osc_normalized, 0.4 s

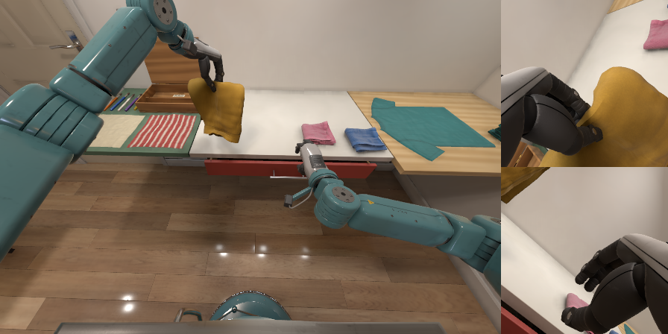R 532 -157 234, 64 -1 -77, 77 0 64, 34, tips 15 22 125, 21 71 126, 4 72 125. L 707 112 383, 5 -4 -100, -82 57 -7, 3, tips 18 -38 124, 22 -57 126, 5 -56 125. Base. Head 0 50. Camera 172 0 625, 64 0 -77, 0 -100 0

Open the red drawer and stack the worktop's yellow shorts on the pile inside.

[0.000, 0.000, 0.000, 0.000, 0.000, 0.000, 0.28, 0.000, 0.000, 0.000, 0.000, 0.000, 0.000, 0.000, 0.000, 0.000, 0.000, 0.000, 0.000, 0.000, 0.000, 0.000, 1.00, 0.000, 0.000, 0.000, 0.000, 0.000, 0.000, 0.000, 0.000, 0.000, 0.000, 0.000, 0.000, 0.000, 0.000]
